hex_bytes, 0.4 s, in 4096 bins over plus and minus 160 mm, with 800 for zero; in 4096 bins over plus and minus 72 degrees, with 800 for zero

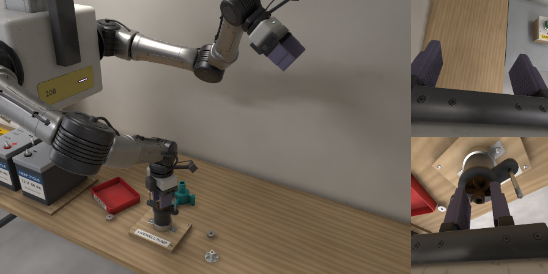R -99 682 834, 0 100 0, 61 0 -79, 30. L 216 215 809, 73 57 -37, -45 0 -90, 94. Base. Camera 808, 2 48 88, 100 -5 0

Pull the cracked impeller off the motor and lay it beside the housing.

801800802800800800FFF800800800800800800000800800800
